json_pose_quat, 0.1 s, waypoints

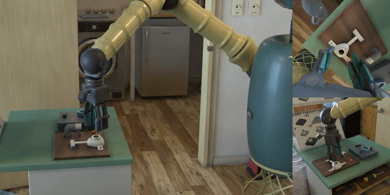R 781 59 95, -2 -10 -99, 59 -80 7, 52. Camera 792 1699 683, -11 -95 -29, -99 11 1
{"arm": {"position": [0.781, 0.059, 0.095], "rotation": [0.044, 0.949, 0.311, -0.025], "gripper": 0.052}}

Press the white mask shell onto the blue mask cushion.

{"arm": {"position": [0.781, 0.058, 0.094], "rotation": [0.044, 0.949, 0.310, -0.025]}}
